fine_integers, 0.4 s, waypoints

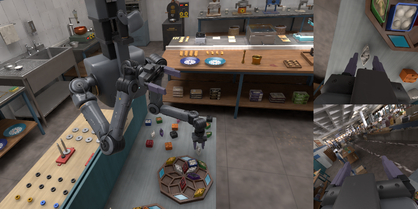R 502 -1 776, 95 30 -8, 27 -93 -26, 94. L 327 353 63, 0 0 -100, -55 -84 0, 45. Base. Camera 1066 -426 1143, -71 44 -55, 57 81 -8
50163,-74,77551,-20600,-416,-18286,9400,32659,35300,6337,30069,-8944,-29,4539,0,0,0

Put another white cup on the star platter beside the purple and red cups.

50156,-76,77577,-20599,-415,-18286,9400,32638,35306,3120,30113,-9100,-1,4539,-1,-4,-1
